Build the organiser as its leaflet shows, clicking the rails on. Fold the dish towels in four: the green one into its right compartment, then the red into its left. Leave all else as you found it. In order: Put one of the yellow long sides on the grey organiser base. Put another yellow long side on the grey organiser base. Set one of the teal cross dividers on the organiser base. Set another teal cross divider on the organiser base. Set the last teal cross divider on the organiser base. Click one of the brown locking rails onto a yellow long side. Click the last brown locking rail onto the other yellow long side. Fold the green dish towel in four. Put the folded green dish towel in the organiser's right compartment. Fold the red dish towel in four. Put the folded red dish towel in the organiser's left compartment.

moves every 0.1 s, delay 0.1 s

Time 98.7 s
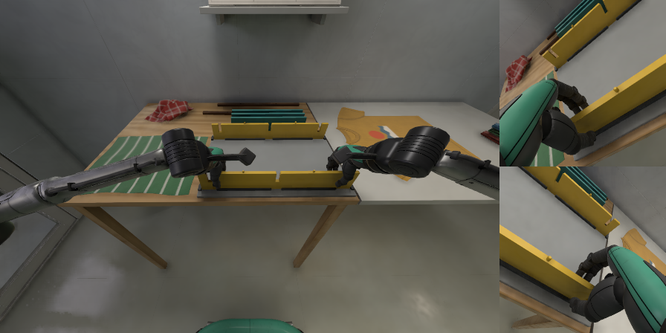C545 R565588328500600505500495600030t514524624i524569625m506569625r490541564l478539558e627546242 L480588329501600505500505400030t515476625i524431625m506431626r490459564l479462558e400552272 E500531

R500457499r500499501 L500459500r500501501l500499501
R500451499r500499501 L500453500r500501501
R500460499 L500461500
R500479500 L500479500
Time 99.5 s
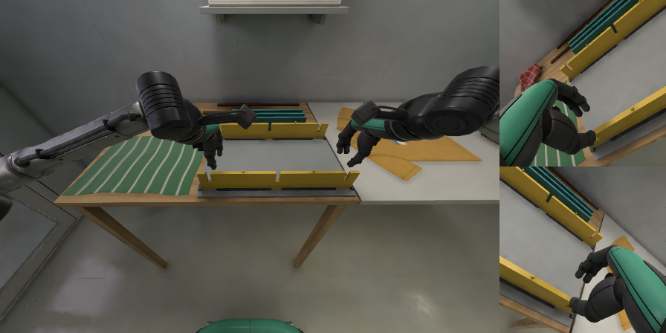C545 R565568328500600505500495600030t514524624i524569625m506569625r490540566l479540559e627543245 L480569329501600505500505400030t515476625i524431625m506431626r490460566l479461559e402546276 E500531

hold
B502499500
B507498500
B513497500
B518495501
B522493501
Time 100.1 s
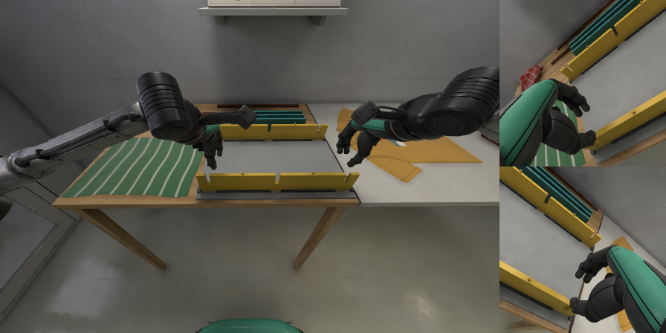C545 R565568329500600505500495600030t514524624i524569625m506569625r490540566l479540559e627543246 L480569329501600505500505400030t515476625i524431625m506431626r490460566l479461559e402546277 E500531

B527492501
B531492500
B535490501
B537489501
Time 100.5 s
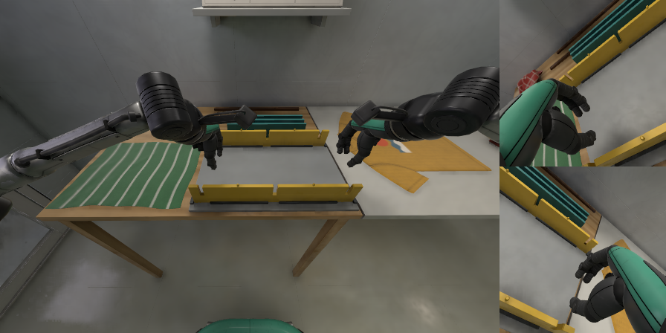C545 R565568328500600505500495600030t514524624i524569625m506569625r490540566l479540559e627543246 L480569329501600505500505400030t515476625i524431625m506431626r490460566l479461559e401546277 E500531

B540489501
B541489501
B541488501
B541488501
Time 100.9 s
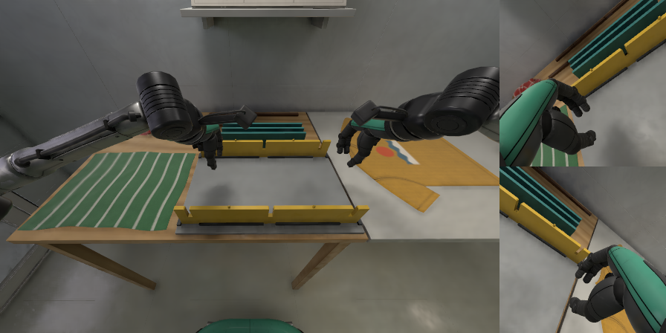C545 R565568328500600505500495600030t514524624i524569625m506569625r490540566l479540559e627543245 L480569329501600505500505400030t515476625i524431625m506431626r490460566l479461559e402546276 E500531

B540489501
B538490501
B535490501
B532491501
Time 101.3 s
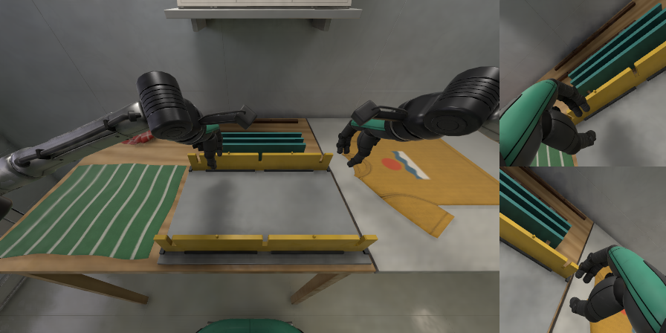C545 R565568328500600505500495600030t514524624i524569625m506569625r490540566l479540559e626543245 L480569329501600505500505400030t515476625i524431625m506431626r490460566l479461559e401546276 E500531

B529492501
B524493500
B519494500
B514496500
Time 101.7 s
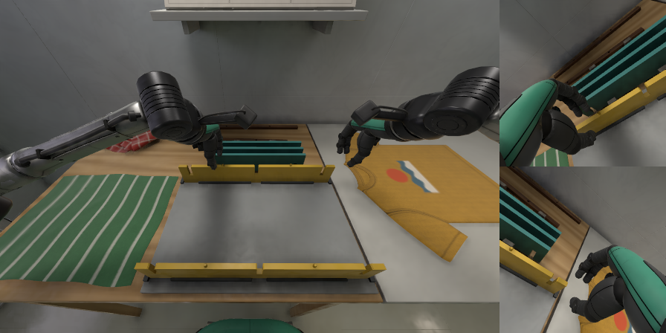C545 R565568328500600505500495600030t514524624i524569625m506569625r490540566l479540559e627543245 L480569329501600505500504400030t515476625i524431625m506431626r490460566l479461559e402546276 E500531

B509498501
hold
hold
hold
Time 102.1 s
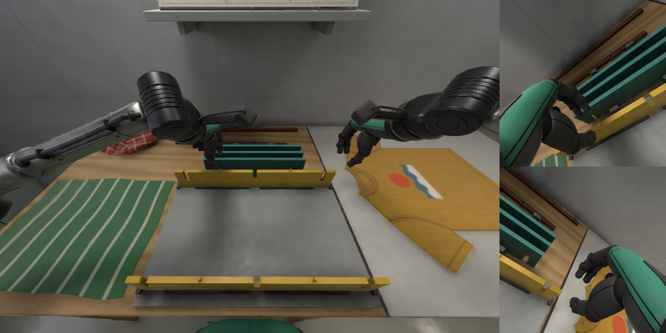C545 R565568328500600505500495600030t514524624i524569625m506569625r490540566l479540559e627543245 L480569329501600504500504400030t515476625i524431625m506431626r490460566l479461559e402546276 E500531

R500499499
hold
hold
hold
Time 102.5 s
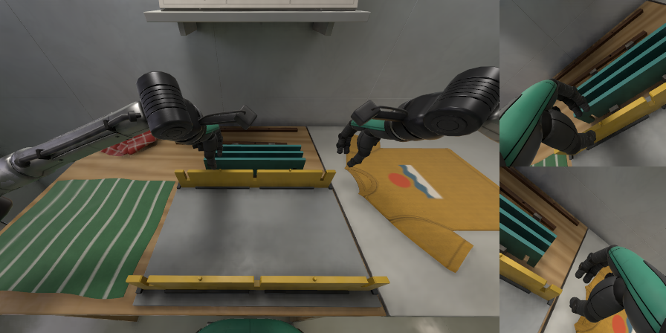C545 R565568328500600505500495600030t514524624i524569625m506569625r490540566l479540559e627543245 L480569329501600505500505400030t515476625i524431625m506431626r490460566l479461559e402546276 E500531

R490499505499500500500 L489498499
R479499511t501501500m500499500 L476497499
R464499519498500500500t501505499i499499500m500498500 L461495500499500500500
R455499523497500500500t500502500m500499500 L452494499
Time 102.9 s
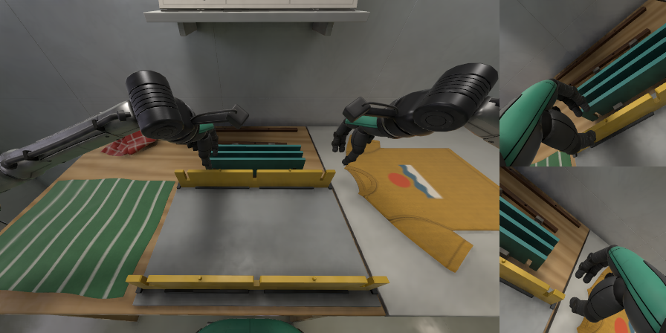C545 R561568331499600504500496600030t515524624i524569625m506569625r490540566l479540559e623546251 L475568329500600505500505400030t515476625i524431625m506431626r490460566l479461559e398545273 E500531

R450499525496500500500t500505499m500498499 L446493499499500500500
R450499526497501500500t501511497i500495499m500495498r500500497l500500498 L446493498
R450499526497501500500t500501500i500501500m500500501r500500501l500499500 L446492499499500500500
R450499526497500500500t500504499i500498500m500498500r500500499l500500499e454496537 L446493499
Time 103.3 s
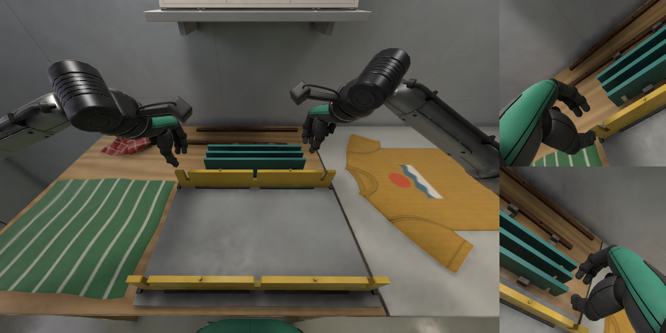C545 R542568341499600499500501600020t515531623i523567625m506566624r490540565l479540559e607552271 L455566328500600504500504400030t515476625i524431625m506431626r490460566l479461559e385541257 E500531

R451499526497500500500t499494502i500501501m500502501r500500501l500500501e454492532 L445493499499500500500
R451499526497500500500t500501500i500499500m500499499e453491528 L446493499499500500500
R451501525497500500500t500496502i500500501m500501501r500500501e450491524 L446492499499500500500
R453503524498500500500t500497501m500500501e452490519 L446493499499500500500
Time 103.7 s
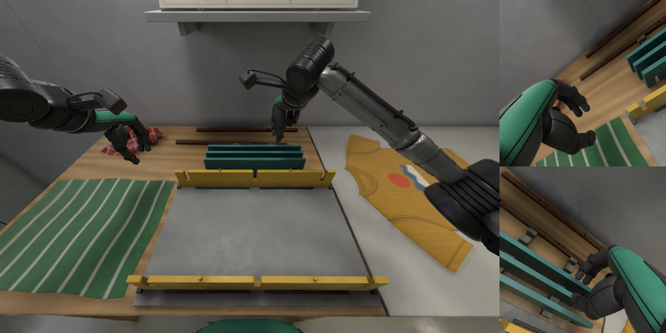C545 R521567351500600493500507600021t515530624i523566625m506566625r490540565l478539559e587550286 L432563328500600502500502400030t515476625i524431625m506431626r490460566l479461559e377534239 E500531

R467510518499501500500 L446493499499500500500
R483517510t500499500 L448493498
R496513504501500501500 L458493499
L470495499499500501500
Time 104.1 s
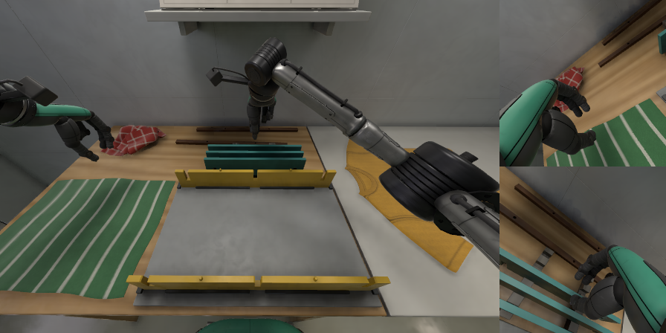C545 R507571359501599490501510599023t515528625i523566626m506566625r490540566l478539559e573548291 L410560327501600501500501400030t515476625i524431625m506431626r490460566l479461559e375528226 E500531

R502500500 L484498499
hold
L499500500
hold
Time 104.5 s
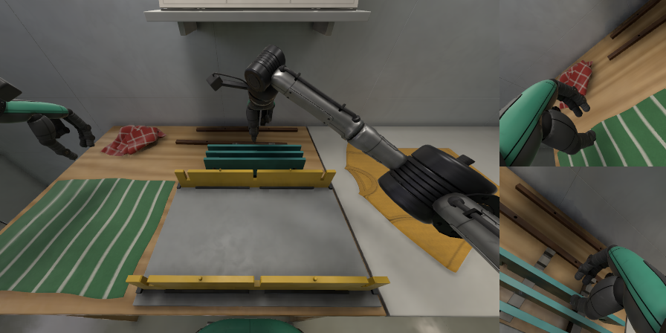C545 R507572359500600491501509600023t515528624i523566626m506566625r490540566l478539559e573548291 L401559327500600500499500400030t515476625i524431625m506431626r490460566l479461559e375527224 E500531

R500501500
R500505500
R500510501t500501500i500499500m500499500
R500516502
R500519502
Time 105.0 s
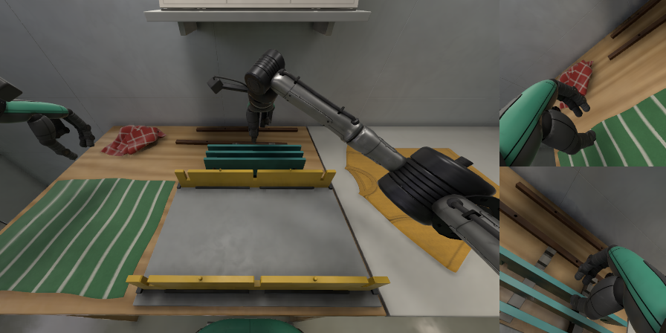C545 R507575359500600491501509600023t515528624i523566626m506566625r490540566l478539559e573549290 L401559327500600500499500400030t515476625i524431625m506431626r490460566l479461559e375527224 E500531

R501519501
R501517500
R500512500
R500509499t500503500i500496500m500497500
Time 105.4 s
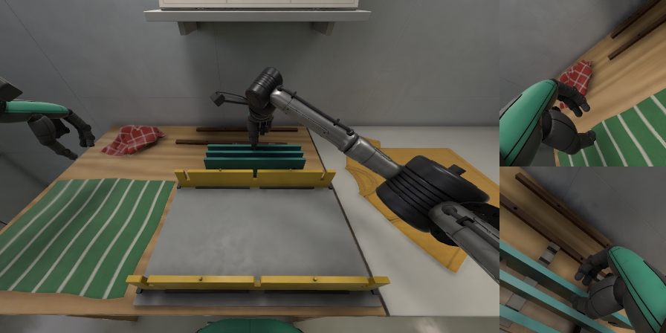C545 R507582360500600491501509600021t515529624i523565626m506565625r490540566l478539559e573553289 L401559327500600500499500400030t515476625i524431625m506431626r490460566l479461559e375527224 E500531

R500504499t500505500i500493500m500495500
R500501498t500505500i500493500m500495500
Rt500505500i500493499m500495500
Rt500505500i500493499m500495500
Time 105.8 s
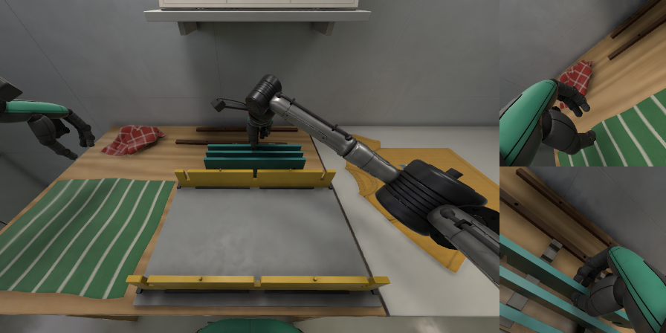C545 R507585359500600491501509600012t515533625i523559626m506561626r490540566l478539559e574554289 L401559327500600500499500400030t515476625i524431625m506431626r490460566l479461559e375527224 E500531

Rt500500499i500496500m500494500
Ri500499500m500494500
Rt500507498i499497499m500498499
Rt501517495i499494497m500497497r500500498l501500498
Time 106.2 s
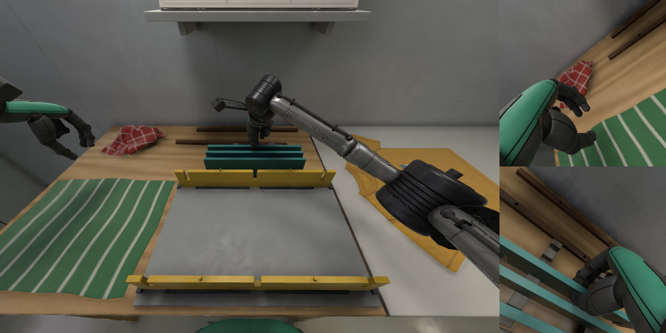C545 R507585359500600491501509600008t515532625i524555626m506555626r490540566l478539559e574554289 L401559327500600500499500400030t515476625i524431625m506431626r490460566l479461559e375527224 E500531

R500498500t502524492i498491496m500494495r500500497
R500488499i498489495m499491495r500500497l501500497
R500475499t502520493r500500497
R500459499m499490495r500500497l500500498
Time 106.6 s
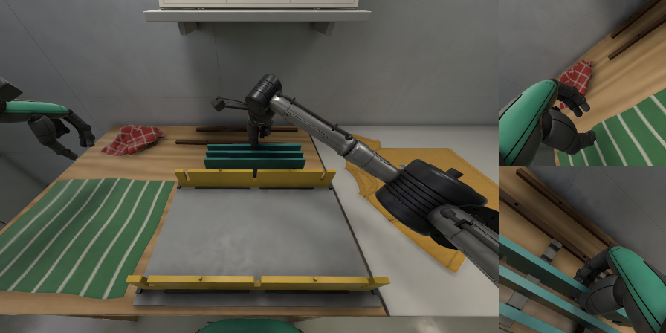C545 R507583359500600491501509600005t515536624i524556626m507556625r490540563l479539557e574554289 L401559327500600500499500400030t515476625i524431625m506431626r490460566l479461559e375527224 E500531

R500449499r500500497l500500498e496474508
R497445497500499500500
R494450492500497500500i497489496r500501497l500501498
R489467486500491500500
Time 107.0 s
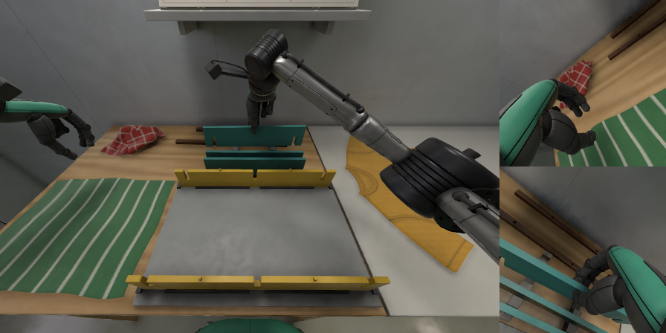C545 R507564359499600491500509600005t515536624i525555625m506556625r490540560l479539554e572544292 L401559327500600500499500400030t515476625i524431625m506431626r490460566l479461559e375527224 E500531

R485485480500484500500
R481497476500481500500t503520493r500501498l500501498
R480500474500480500500
R479500473500480500500
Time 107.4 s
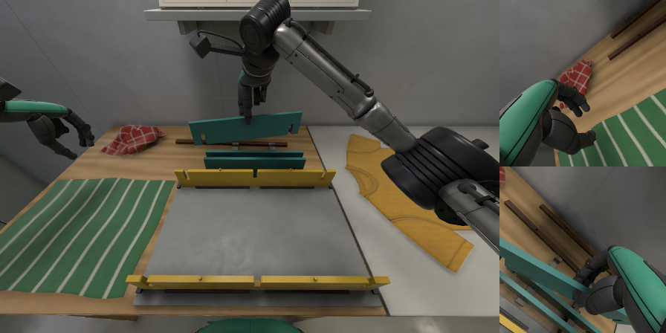C545 R501556351501600491481509598005t515536624i524555626m506556625r490541557l478541552e571542292 L401559327500600500499500400030t515476625i524431625m506431626r490460566l479461559e375527224 E500531

R479500473500480500500r499501499l500501499
R478501473500481500500
R478501473500481500500
R479500473500480500500e497502500
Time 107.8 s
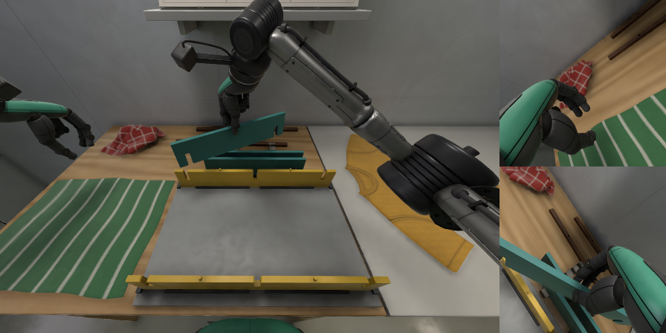C545 R492556340504600492455509589005t515536624i524555626m506556625r490542556l478542551e570545292 L401559327500600500499500400030t515476625i524431625m506431626r490460566l479461559e375527224 E500531

R479500473500480500500e496501500
R479500473500480500500
R479501473499481500500
R479501473499481500500
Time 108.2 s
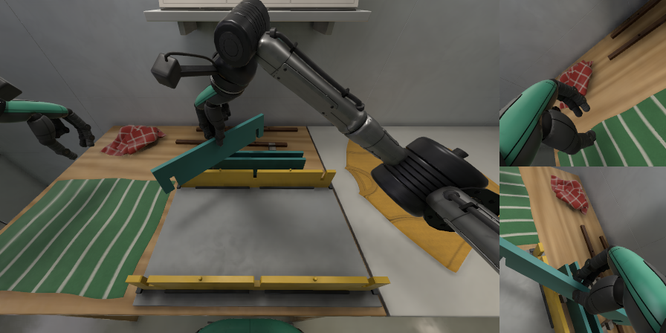C545 R483557329506600494431508572005t515536624i524556626m506556625r490542556l478542551e568546292 L401559327500600500499500400030t515476625i524431625m506431626r490460566l479461559e375527224 E500531

R479500473500481500500
R478500473500480501500
R479500473500480501500
R479500473500480500500
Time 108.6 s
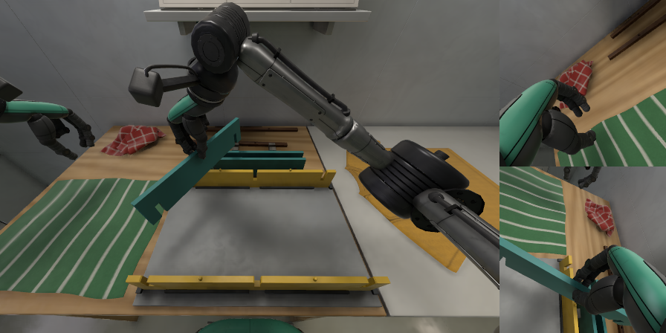C545 R474557318507600496414508550005t515536624i524556626m506556625r490542556l478542551e564548292 L401559327500600500499500400030t515476625i524431625m506431626r490460566l479461559e375527224 E500531

R479500473500481500500
R478501473500481500500
R479501473500481500500
R480503475500481500500
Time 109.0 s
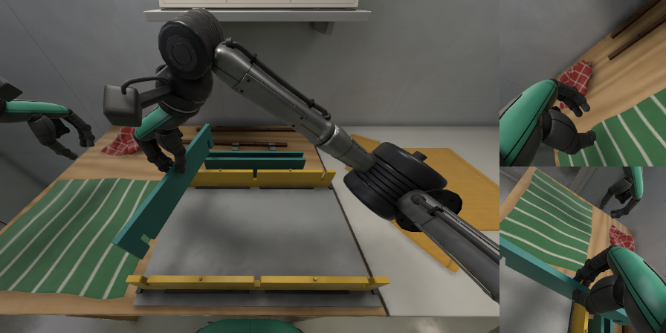C545 R465558307508600498403508524005t515536624i524556626m506556625r490542556l478542551e557548292 L401559327500600500499500400030t515476625i524431625m506431626r490460566l479461559e375527224 E500531

R483506478500483500500
R489513485499489500500
R496518493
R500513499
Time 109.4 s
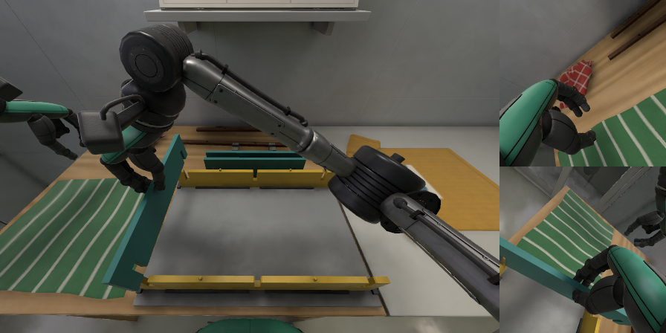C545 R458561298508600500400508501005t515536624i524555626m506556625r490542556l478542551e551550291 L401559327500600500499500400030t515476625i524431625m506431626r490460566l479461559e375527224 E500531

hold
R500499500
hold
hold
R500501499500501501500
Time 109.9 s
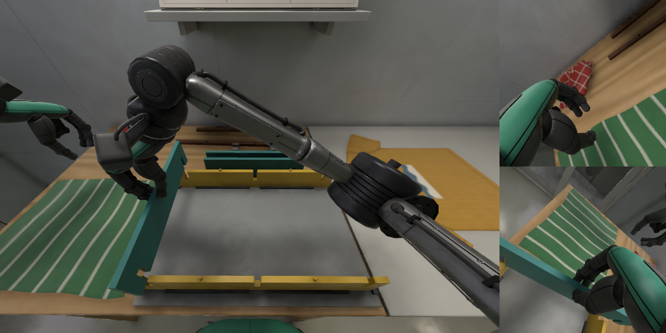C545 R458564298508600499400508501005t515536624i524556626m506556625r490542556l478542551e552552291 L401559327500600500499500400030t515476625i524431625m506431626r490460566l479461559e375527224 E500531

R500503498
R500506498499501502500
R500508499499501502500
R501512500
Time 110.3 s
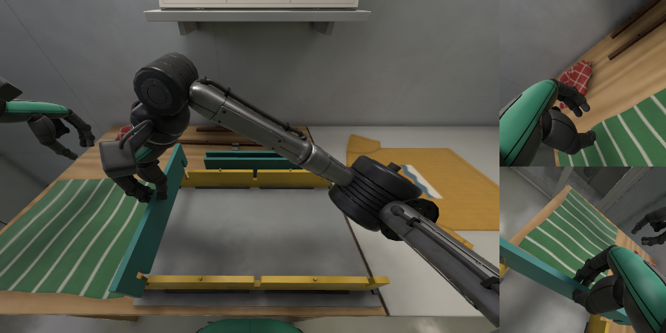C545 R458566297506600499400506502005t515536624i524556626m506556625r490542556l478542551e552553290 L401559327500600500499500400030t515476625i524431625m506431626r490460566l479461559e375527224 E500531

R501514500500501500500
R501515500500501500500t504520493i497488495r500501500
R500513500500501501500
R500508500
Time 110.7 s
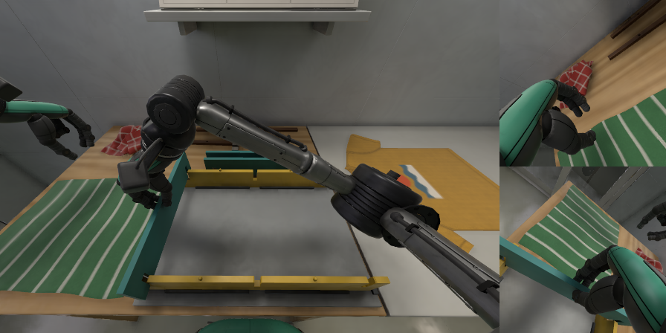C545 R458572297506600498400506503005t515536624i524556626m506556625r490543556l478542551e554557289 L401559327500600500499500400030t515476625i524431625m506431626r490460566l479461559e375527224 E500531

hold
hold
hold
Re503493503
Re507485506
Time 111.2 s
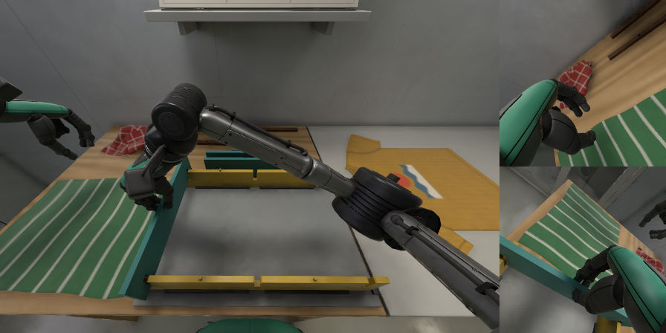C545 R458574297505600498400505504005t515536624i524556626m506556625r490543556l478542551e555558289 L401559327500600500499500400030t515476625i524431625m506431626r490460566l479461559e375527224 E500531

Re509480507
hold
hold
hold
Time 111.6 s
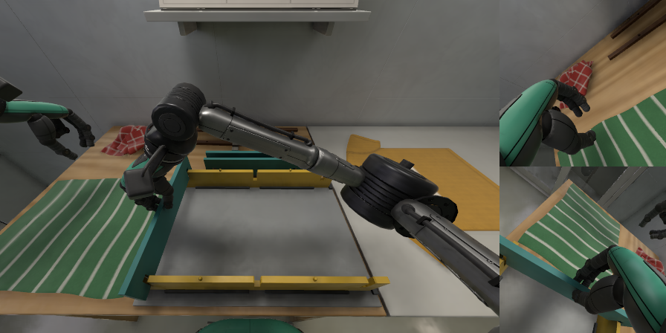C545 R458574297505600498400505504005t515536624i524556626m506556625r490543556l478542551e558552291 L401559327500600500499500400030t515476625i524431625m506431626r490460566l479461559e375527224 E500531

hold
hold
R500500499499499500500
R500500499499499499500
R500500500
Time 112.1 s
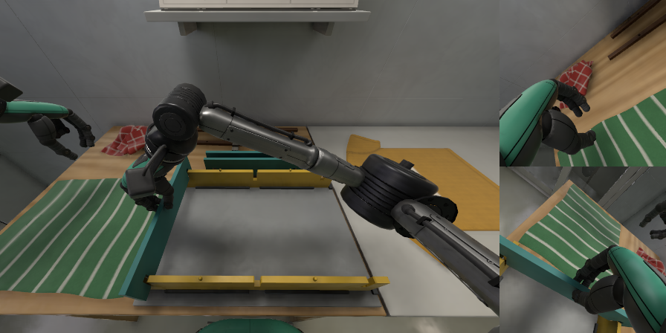C545 R458574297505600497400505503005t516536624i524556626m506556625r490543556l478542551e558553291 L401559327500600500499500400030t515476625i524431625m506431626r490460566l479461559e375527224 E500531

R500500500
R500502500
R501504499
R501504499
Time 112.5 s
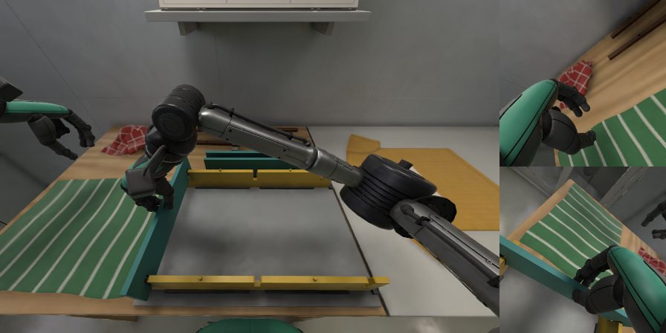C545 R458575297506600497400506503005t516536624i524556626m506556625r490543556l478542551e557553291 L401559327500600500499500400030t515476625i524431625m506431626r490460566l479461559e375527224 E500531

R501502500
R500500500
R499500500
hold
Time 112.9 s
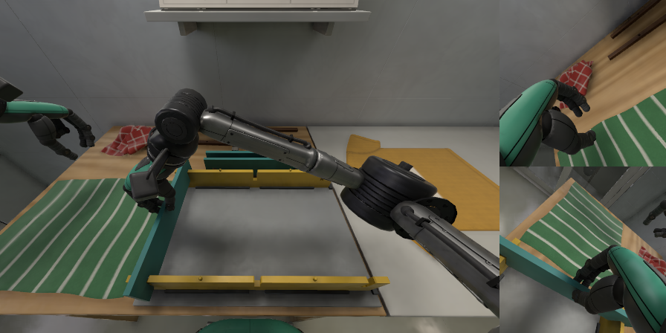C545 R458576297506600497400506503005t516536624i524556626m506556625r490543556l478542551e558553291 L401559327500600500499500400030t515476625i524431625m506431626r490460566l479461559e375527224 E500531

R500501500
hold
hold
hold
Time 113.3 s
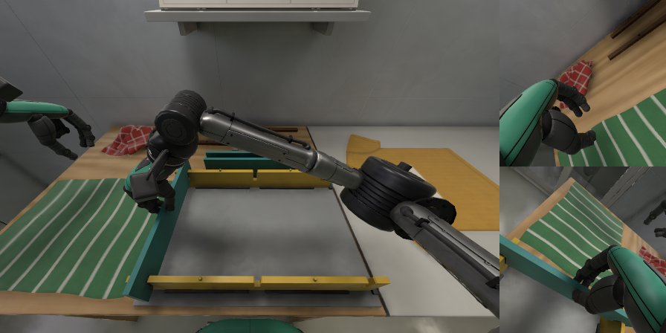C545 R458576298506600497400506503005t515536625i524556626m506556625r490543556l478542551e558554291 L401559327500600500499500400030t515476625i524431625m506431626r490460566l479461559e375527224 E500531

R500504499e502499500
R500509499
R500512499
R500514498
R500515497
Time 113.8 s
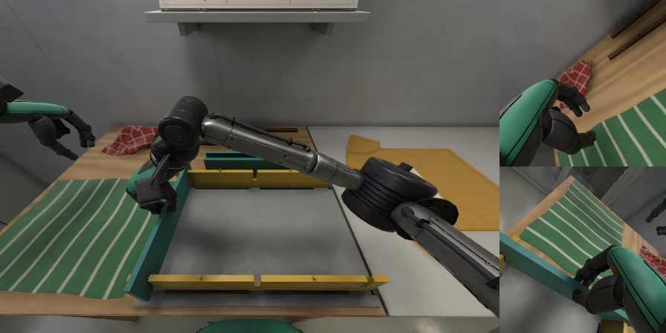C545 R458579298506600498400506503005t514536625i524555625m506556625r490543556l478542551e558554290 L401559327500600500499500400030t515476625i524431625m506431626r490460566l479461559e375527224 E500531

R500514496
R501511497
R501508498
hold
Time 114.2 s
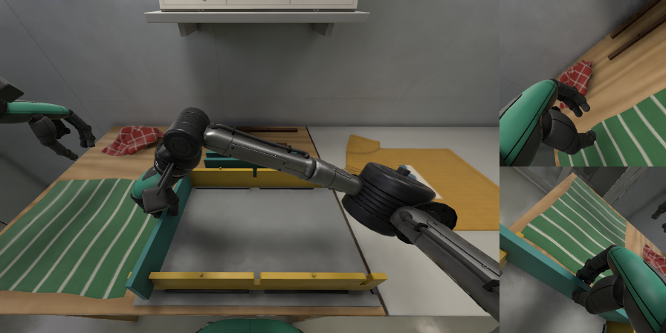C545 R458583298505600498400505503004t515535625i523554625m506555624r490543556l478542551e559556290 L401559327500600500499500400030t515476625i524431625m506431626r490460566l479461559e375527224 E500531

Rm499492497
hold
R501505498500499499500
R501504498501499499500
R501503498502499500500
R501501497503500500500
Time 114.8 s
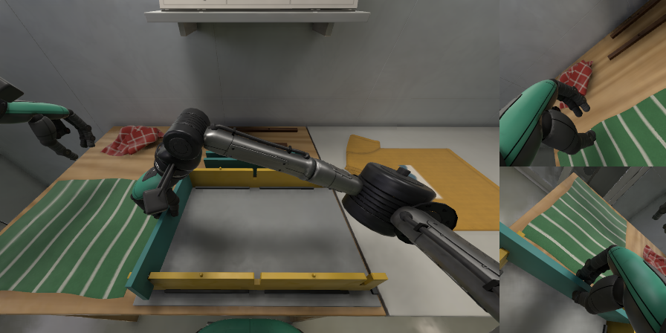C545 R458583298506600499400506502005t515535625i523555625m506555625r490543556l478542551e559556290 L401559327500600500499500400030t515476625i524431625m506431626r490460566l479461559e375527224 E500531

R501500496503500500500
R501499495504499499500
R501496496504499500500
R501494496503500500500
